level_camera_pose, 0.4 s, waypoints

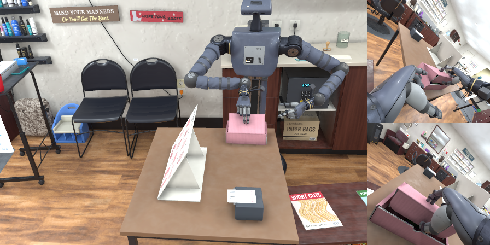R 289 929 1619, -6 94 -34, -15 -34 -93, 56, tips 15 11 124, 23 82 125, 6 82 125, -10 41 63, -21 40 57. L 492 903 1665, -93 18 31, 30 -11 95, 72, tips 15 12 123, 15 -106 124, 6 -44 75, -10 -40 66, -21 -39 60. Base. Camera 1828, -3 49 87, 100 6 0
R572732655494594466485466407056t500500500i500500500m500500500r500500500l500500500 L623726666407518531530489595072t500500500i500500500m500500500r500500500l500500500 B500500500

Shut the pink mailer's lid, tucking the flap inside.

R572734655493592461485461409041t499506500i500498500m500496500 L623726666407519532530490595071m501500499 B500500501
